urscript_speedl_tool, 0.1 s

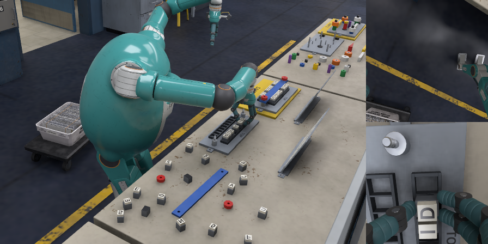R 302 913 1590, 0 100 1, 86 1 -51, 21, tips 0 -19 145, 12 19 146, -12 19 147. L 183 706 2051, 1 100 0, -11 0 -99, 126, tips 0 75 145, 12 -74 147, -12 -74 147. Base. Camera 954, 2 51 86, 100 -4 0

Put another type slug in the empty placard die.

speedl(in_tool([0.000, 0.000, 0.000, 0.00, 0.00, 0.00]), a=5) # right
rq_move(242) # right
set_thumb([0.000, 0.000, 0.000]) # right
set_index([0.000, 0.000, 0.000]) # right
set_middle([0.000, 0.000, 0.000]) # right
speedl(in_tool([0.000, 0.000, 0.000, 0.00, 0.00, 0.00]), a=5) # left
rq_move(0) # left
set_thumb([0.000, 0.000, 0.000]) # left
set_index([0.000, 0.000, 0.000]) # left
set_middle([0.000, 0.000, 0.000]) # left
set_base([0.000, 0.000, 0.00])
